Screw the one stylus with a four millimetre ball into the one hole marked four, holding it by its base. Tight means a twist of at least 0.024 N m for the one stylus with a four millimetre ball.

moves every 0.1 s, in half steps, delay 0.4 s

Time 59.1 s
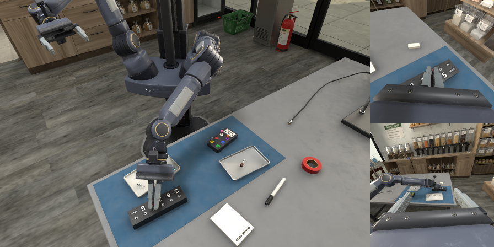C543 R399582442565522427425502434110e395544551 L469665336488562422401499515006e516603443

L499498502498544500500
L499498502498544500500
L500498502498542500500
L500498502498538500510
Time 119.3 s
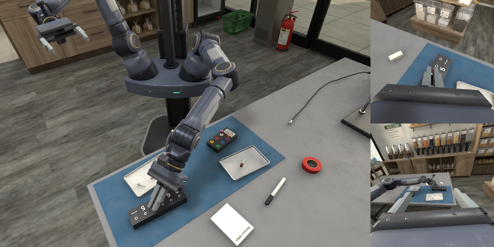C543 R400582442565522428425502434110e395544551 L468665336452562438421500561006e533620442

hold
L500498502500498500500
L502498500500484500500
L504498499500468500500
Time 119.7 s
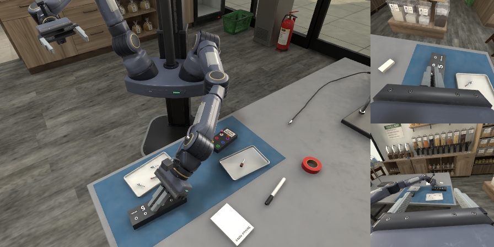C543 R399582442565522428425502434110e395544551 L468665337437562453440500580014e524627441

L504498501500460500500
L500498502500458500500
L502498501500456500500
L502498501500454500500
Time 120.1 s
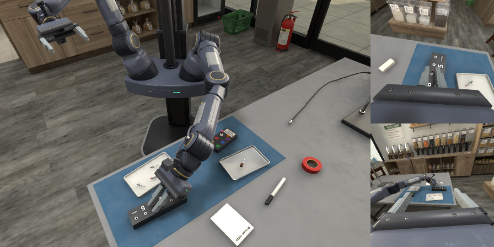C543 R399582442565522427425502434110e395544551 L468665337439562450437500577015e527626441

L502498501500454502500
L502498501500452502500
L504498501500450500500
L506496500500446500500
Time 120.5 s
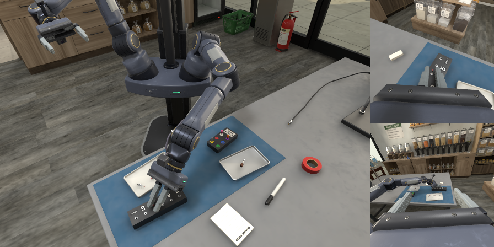C543 R399582442565522427425502434110e395544551 L468665336458562434416501554015e533617442

L508498500500432502500
L506498500500428500500
L501498504500438500500
L503500505500452500494
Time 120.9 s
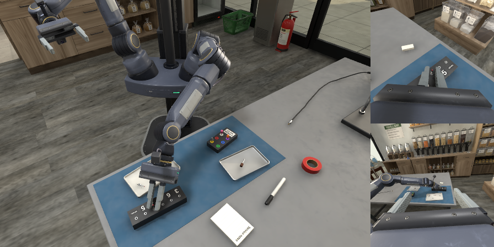C543 R399582442565522427425502434110e395544551 L469665336483562423402501521015e520604443

L504502507500470500500
hold
hold
hold
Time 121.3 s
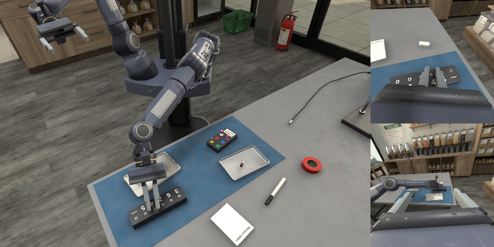C543 R399582442565522427425502434110e395544551 L470665336520561424403500474015e500610444

L503500503500500502497
hold
hold
L502498501500502500500
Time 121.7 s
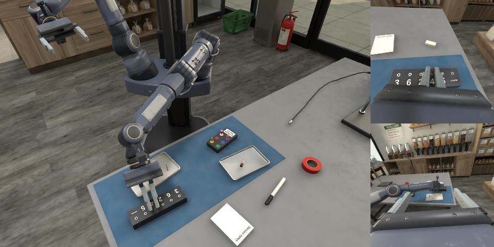C543 R399582442565522427425502434110e395544551 L470665336530561427408500462007e492617446

L500498500500516500497
L500498500500532500500
L500500500500550500500
L498500500500568500500
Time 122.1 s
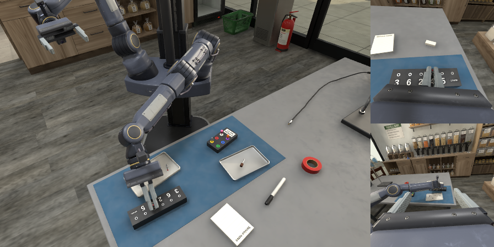C543 R399582442565522427425502434110e395544551 L470665336530561427408500462005e492617446

L499500502500572500500
L499500502500560500500
L499500504500552498500
L499500504500548498500
